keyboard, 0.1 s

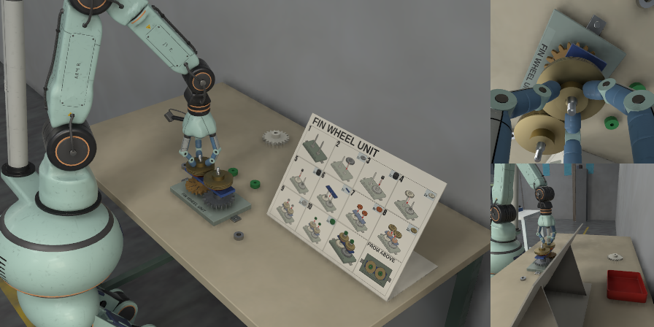R -117 920 1472, -1 100 0, 78 1 62, 28, tips 0 -22 146, 18 10 146, -19 12 146. Base. Camera 1883, 0 54 84, 100 -1 0

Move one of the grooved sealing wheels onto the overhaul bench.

> r14 x15 thumb 0 1 -1 index -1 0 -1 middle 1 -1 -1
